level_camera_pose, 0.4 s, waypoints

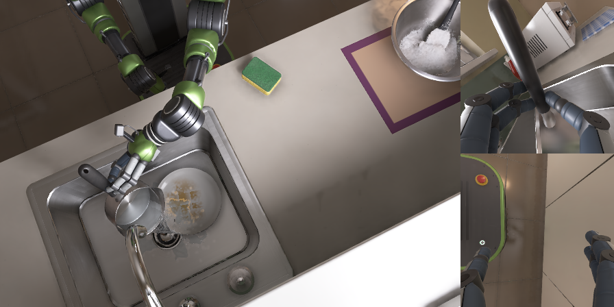R -219 1367 569, 45 89 -6, 53 -32 -79, 126, tips 0 -75 146, 12 74 147, -12 74 147. L -275 900 150, -59 6 -81, -52 73 44, 15, tips 0 18 144, 12 -20 145, -12 -8 141. Camera 1933, 0 97 25, 100 0 0
R445842392545589494553468421126t500500500i500500500m500500500 L431725288441506419448573544015t500500500i500500500m500500500

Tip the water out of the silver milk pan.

L435723286439508421437557553000t500478490i500524490m500509497
